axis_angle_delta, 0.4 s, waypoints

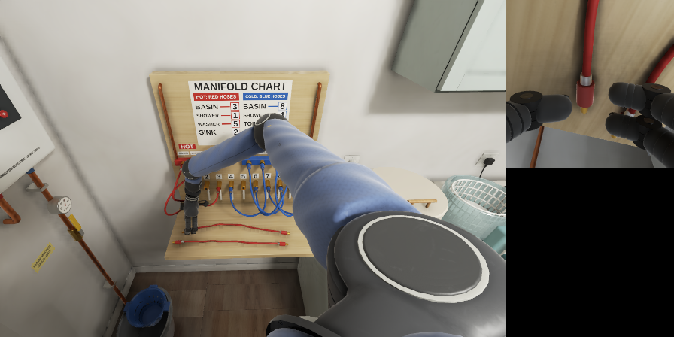R 861 -419 36, 5 26 -96, -89 45 7, 30, tips 0 -27 159, 15 25 160, -15 26 160. Base. Head -48 37. Camera 117 -74 977, 53 -59 -60, -74 -67 0

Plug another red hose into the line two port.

position: 0.3 -0.4 0.0; rotation: -0.42 -0.60 -0.68 0.3; gripper: 3.0; thumb: 0.0 0.0 0.0; index: 0.0 0.0 0.0; middle: 0.0 0.0 -0.1
base: 0.0 0.0 0.0
